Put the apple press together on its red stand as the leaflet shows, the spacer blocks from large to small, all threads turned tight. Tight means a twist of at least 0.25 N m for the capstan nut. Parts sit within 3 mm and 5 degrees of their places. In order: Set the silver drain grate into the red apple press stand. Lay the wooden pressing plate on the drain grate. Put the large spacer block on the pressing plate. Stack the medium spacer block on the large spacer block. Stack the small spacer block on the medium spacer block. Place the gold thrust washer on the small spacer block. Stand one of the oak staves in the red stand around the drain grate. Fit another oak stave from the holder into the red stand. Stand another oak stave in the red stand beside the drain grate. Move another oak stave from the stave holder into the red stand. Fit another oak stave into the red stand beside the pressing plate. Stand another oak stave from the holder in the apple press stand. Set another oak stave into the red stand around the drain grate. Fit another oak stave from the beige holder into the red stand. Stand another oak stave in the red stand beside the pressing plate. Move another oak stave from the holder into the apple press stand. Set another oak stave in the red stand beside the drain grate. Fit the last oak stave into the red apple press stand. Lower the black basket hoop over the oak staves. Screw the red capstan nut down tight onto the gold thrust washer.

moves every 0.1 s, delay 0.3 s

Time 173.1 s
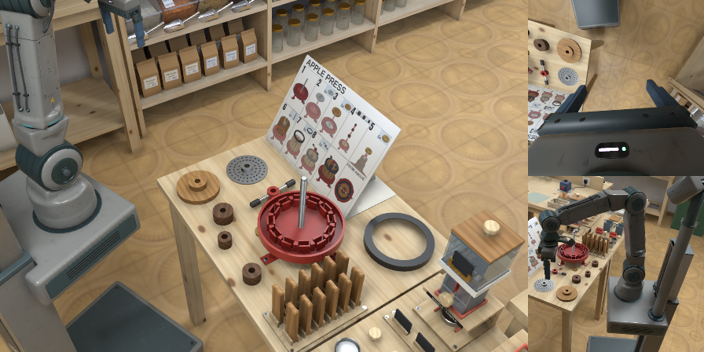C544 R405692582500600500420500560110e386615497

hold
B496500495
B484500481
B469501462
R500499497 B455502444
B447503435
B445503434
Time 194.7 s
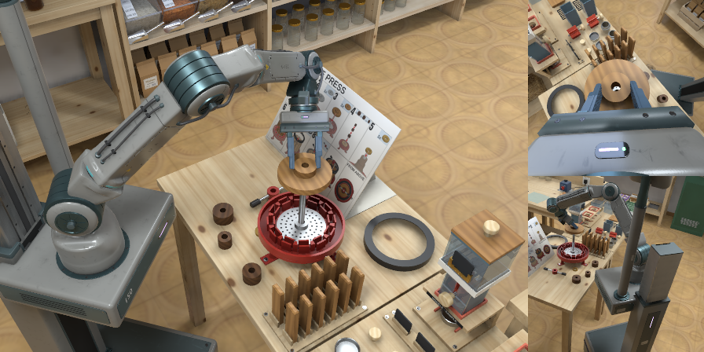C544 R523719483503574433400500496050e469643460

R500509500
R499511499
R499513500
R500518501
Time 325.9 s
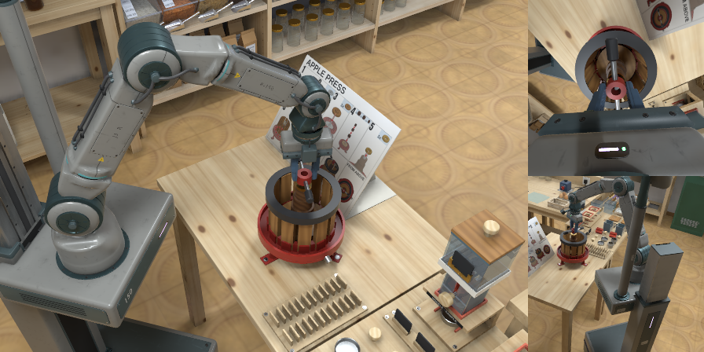C544 R523728484500600500600500508036e450627456

R500499500500500500500
hold
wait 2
R500500500500500500510
hold
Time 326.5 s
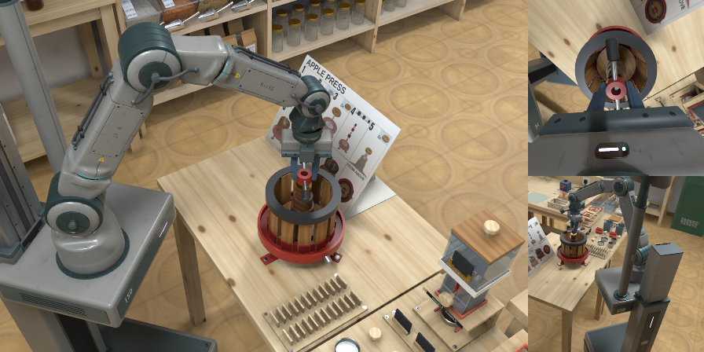C544 R523728484500600500600500499036e450627456

hold
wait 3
R500499500
R500492500500499500500
R500482501
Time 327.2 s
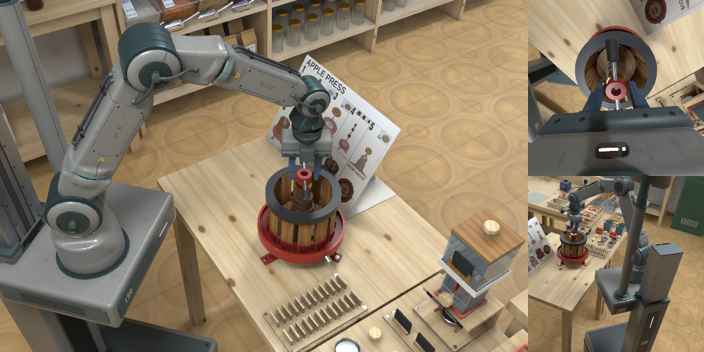C544 R523728485500600500600500499046e450627456

R499483500
R499492500
hold
hold
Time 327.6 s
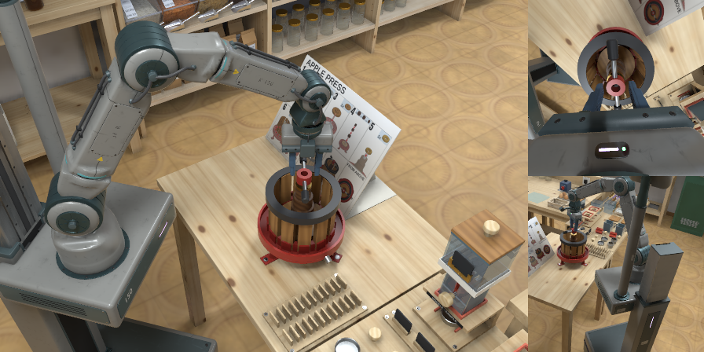C544 R523723485500600500600500500046e449627456

R493500509500500500460
R487500520500500500460
R480502530500500500460
R479505533500500500486
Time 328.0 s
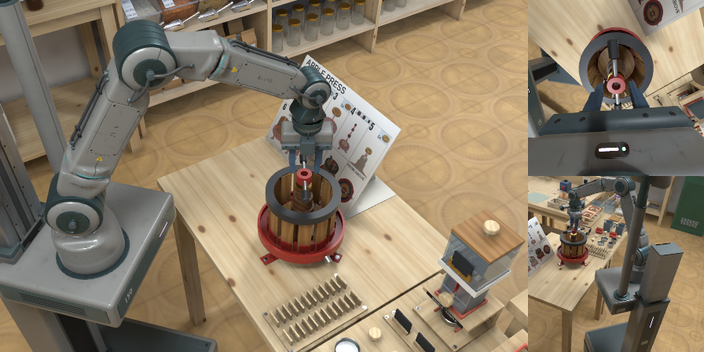C544 R522722486500600500600500500044e448626456

R484514524
R492520512
R503516506
R511506507
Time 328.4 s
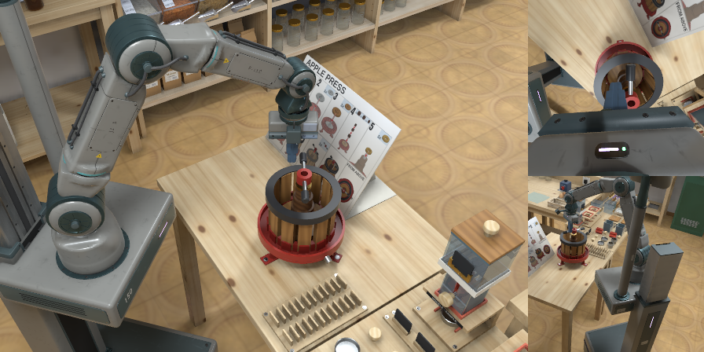C544 R515724497500600500600500500000e445625459

R525501509
R537500506
R547501493
R550501478
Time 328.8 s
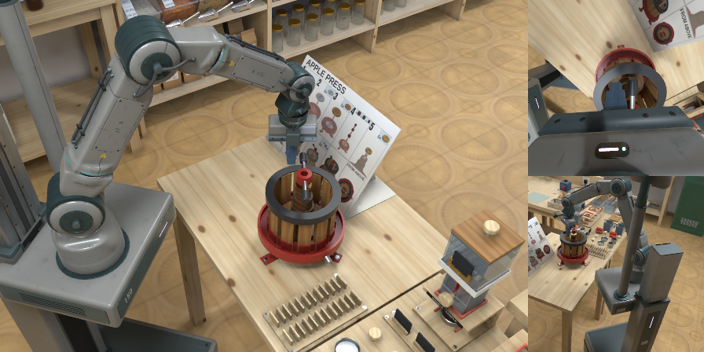C544 R518729501500600500600500500000e451629463

R541500460
R526500449
R504500443
R485500444e483484472
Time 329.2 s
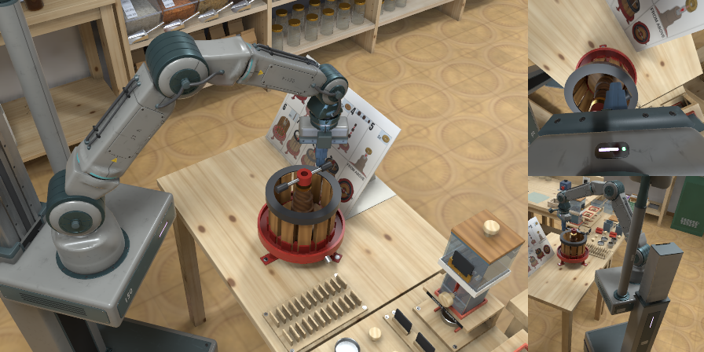C544 R537729493499600500600501500000e462637461

R466499454e471476476
R453499468
R444500488
R443501507
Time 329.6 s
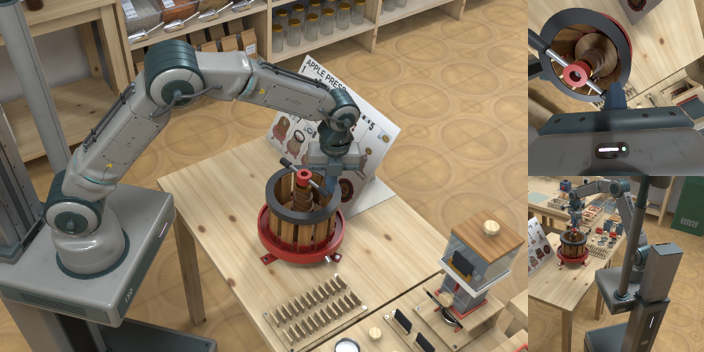C544 R536729473500600500600500500000e460634453

R450501527
R461500542
R480500553
R498500557
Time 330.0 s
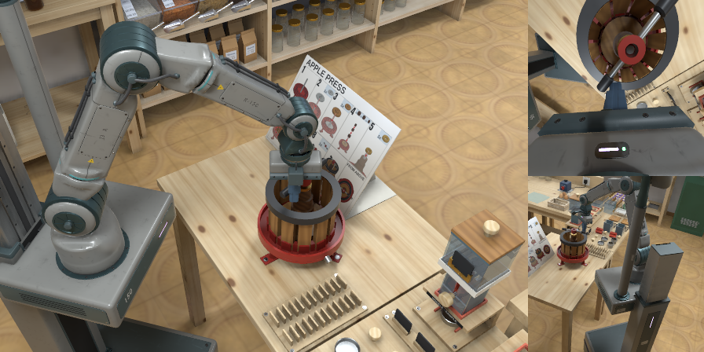C544 R511730472501600500600499500000e441622451

R520500553
R536501545
R550501528
R556501510
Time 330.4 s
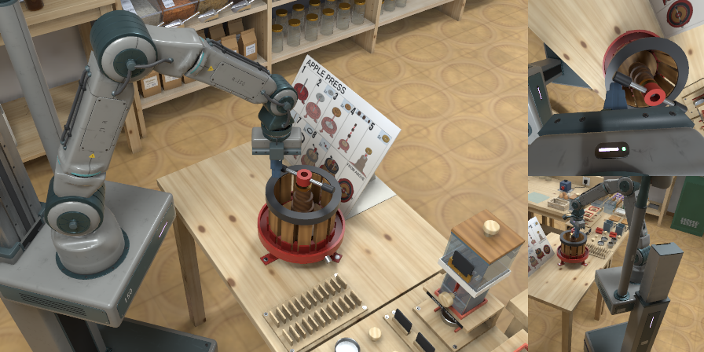C544 R509729494500600499600500500000e443624459

R556500487
R549500470e529521487
R534500454
R517500445
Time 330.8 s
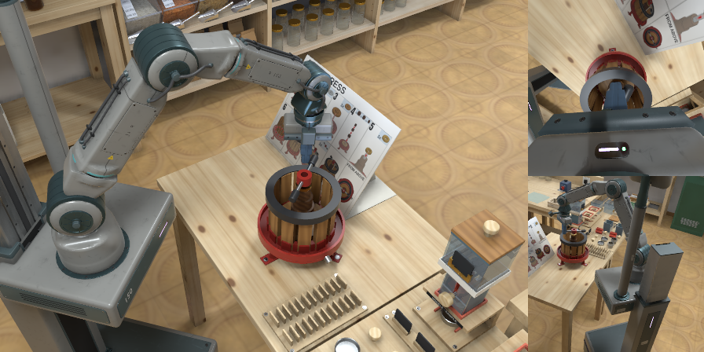C544 R530730500499600499600501500000e459634463

R496499443
R478500448
R465500462
R462500477
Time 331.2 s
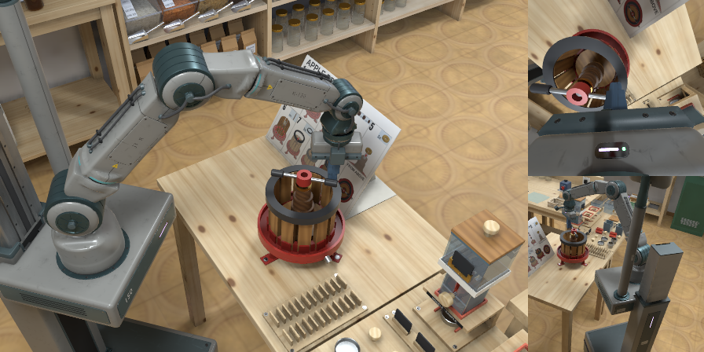C544 R539730482500600500600500500000e463637456

R469500491
R480500497
R491500500
hold
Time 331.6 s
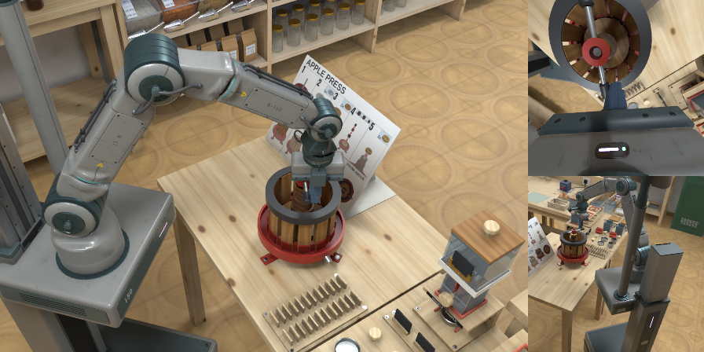C544 R526730468500600500600500500000e453629449

hold
R494500501
R486500501
R474500506
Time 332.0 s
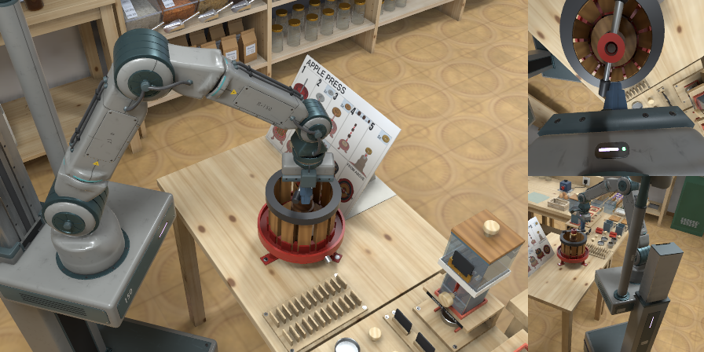C544 R523730468500600500600500500000e449626449

R466500514
R464500530
R470500543
R486501552
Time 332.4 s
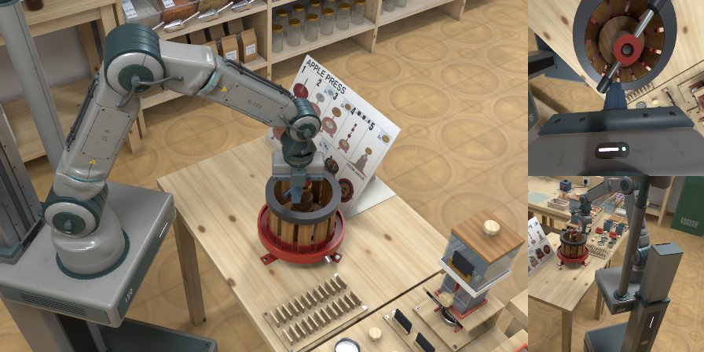C544 R515730469500600500600500500000e445624449

R504501555
R524500550
R538500541e537521515
R550500523
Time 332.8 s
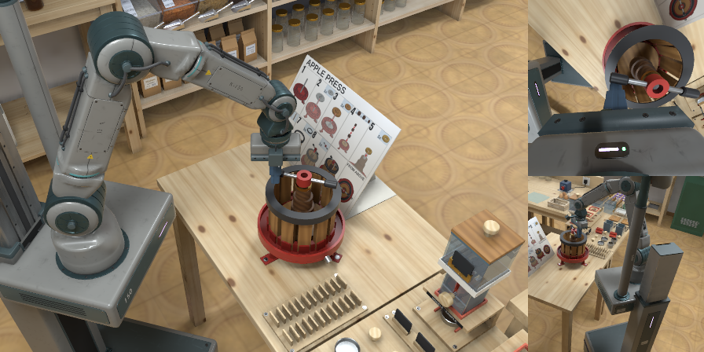C544 R506730487500600500600500500000e439621454

R556501505
R554501485
R546500469
R532500454
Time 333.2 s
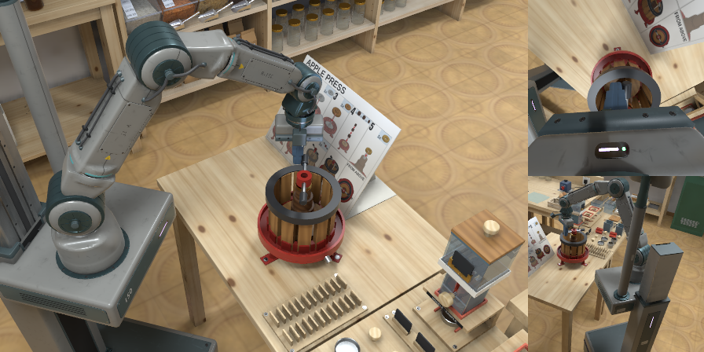C544 R525730501499600499600501500000e457633462

R516500446
R496500445
R478500449
R461500460
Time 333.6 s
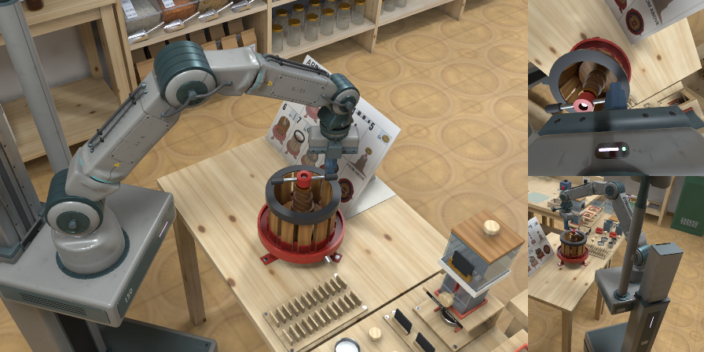C544 R539731488499600500600501500000e464638459

R450500474
R445500494e460476494
R446500512
R454500531
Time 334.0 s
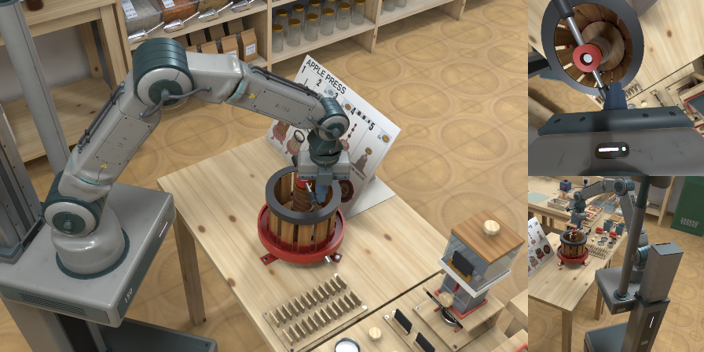C544 R526731468500600500600500500000e452628448

R466500545
R484500554
R502500555
R522501550
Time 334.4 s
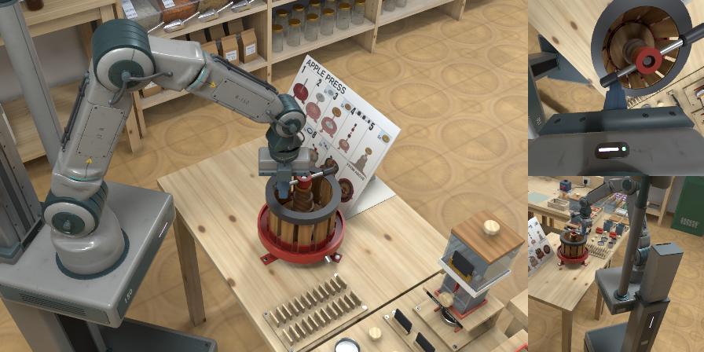C544 R507731478500600500600500500000e440621451

R537501542
R549501525
R555500508
R554500487
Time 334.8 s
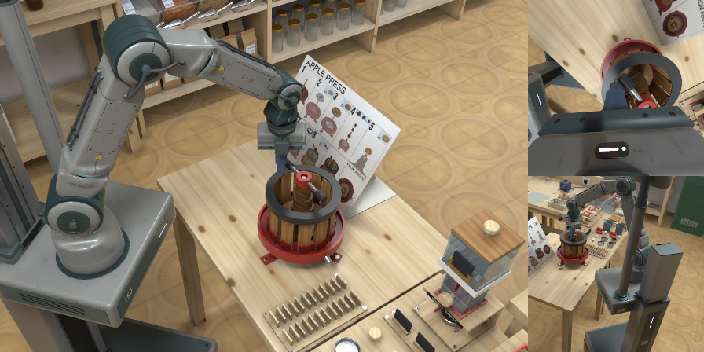C544 R513731499500600499600500500000e449627460

R548500470
R534500455e516511478
R518500447
R497500445
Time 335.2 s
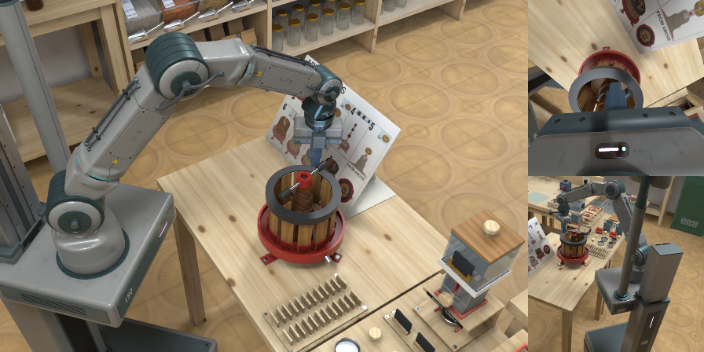C544 R533731498499600499600501500000e460635462

R480500449
R468500462
R464500476
R471500489
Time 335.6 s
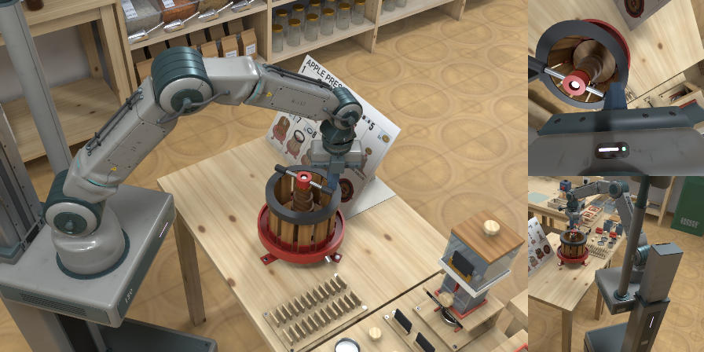C544 R536731475500600500600500500000e461634450

R480500496
R491500499
hold
R500500500
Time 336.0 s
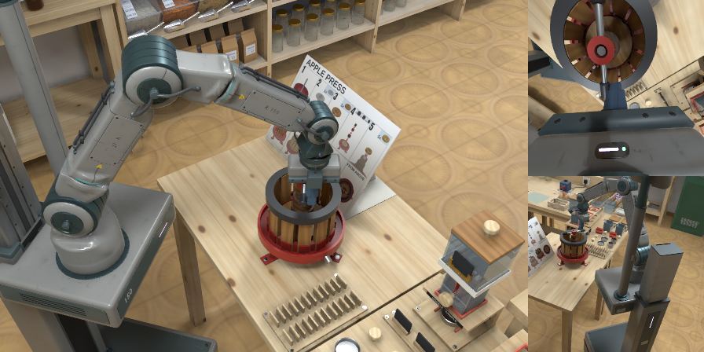C544 R525731468500600500600500500000e451628447

hold
R499500500
R498500500
R496500500
R494500500
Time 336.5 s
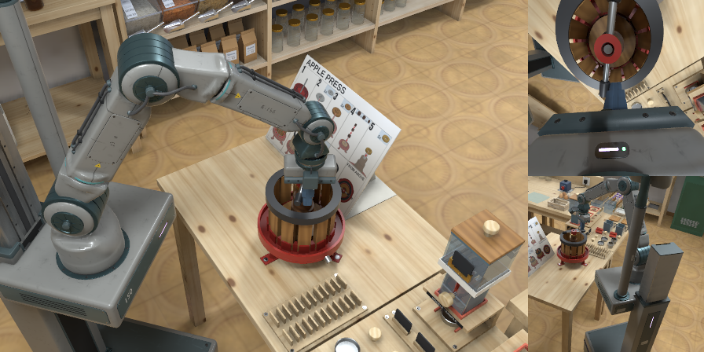C544 R524731468500600500600500500000e451627447

R493500500
R494500500
R494500500
R494500501
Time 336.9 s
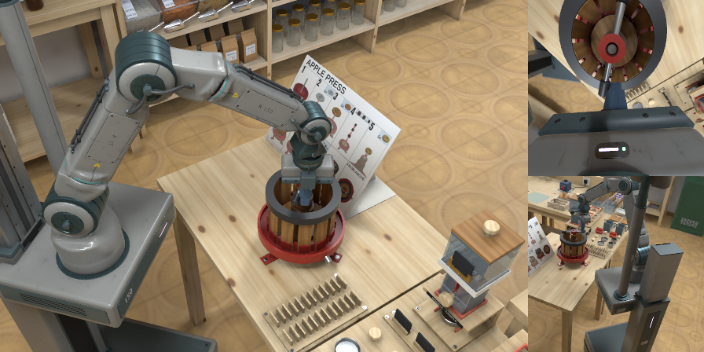C544 R522732468500600500600500500000e449626447

R494500501
R494500501
R494499501
R494499502
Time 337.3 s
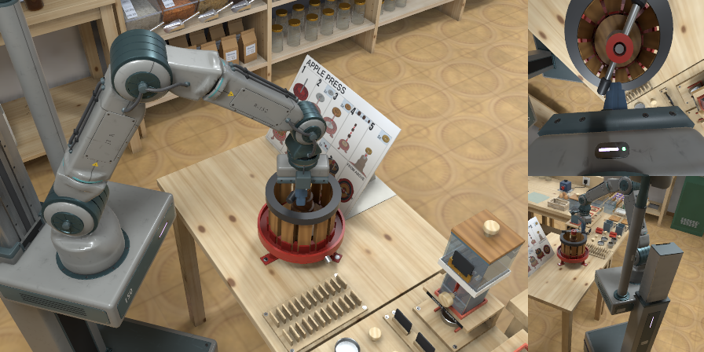C544 R519732468500600500600500500000e448626447

R494500502
R494500502
R495500502
R495500503
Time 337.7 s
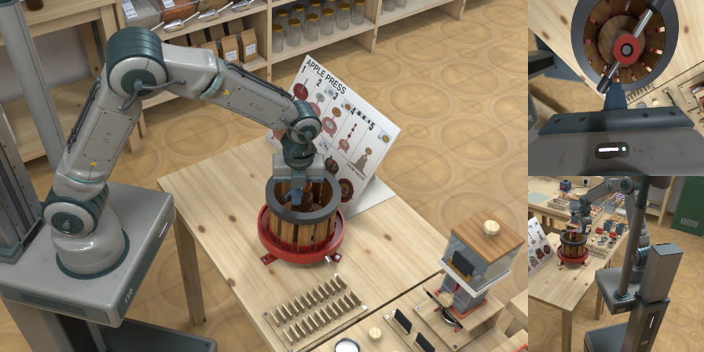C544 R517731469500600500600500500000e446625448

R494500503
R494500503
R494500503
R494500503
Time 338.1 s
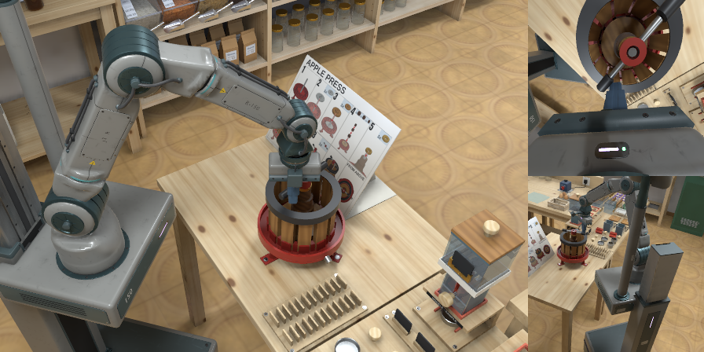C544 R515732470500600500600500500000e445624448

R493500503
R493500504
R492500504
R499499499500500500500
